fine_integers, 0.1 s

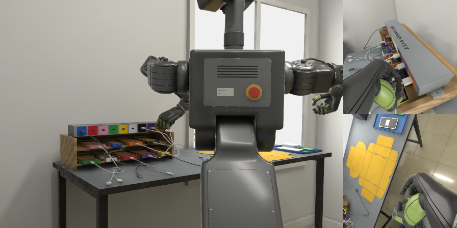R 472 -419 265, -3 91 -42, 55 -33 -77, 8, tips 17 30 107, 18 64 108, 6 44 74, -10 40 66, -21 39 59. L 570 266 147, 37 29 -88, 60 -80 -1, 0, tips 18 -42 105, 20 -51 107, 6 -45 63, -10 -43 56, -22 -42 51. Base. Camera -1057 143 303, 100 5 -5, 5 -100 1
47208,-41950,26521,-19245,-5996,-3373,842,1730,3022,10656,1799,6366,10757,578,4363,7446,-982,4004,6616,-2139,3903,5931,57006,26574,14667,-27507,-9227,-6754,0,1777,-4180,10469,1988,-5129,10718,644,-4471,6295,-1047,-4335,5565,-2196,-4182,5082,0,0,0

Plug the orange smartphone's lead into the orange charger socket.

47157,-42001,26506,-19241,-6001,-3382,852,1732,3009,10656,1750,6317,10774,569,4381,7476,-987,4004,6628,-2091,3919,5908,56966,26598,14772,-27520,-9261,-6689,0,1777,-3780,10470,1888,-5429,10618,645,-4371,6895,-1047,-4135,6065,-2096,-4082,5482,-21,-10,-1
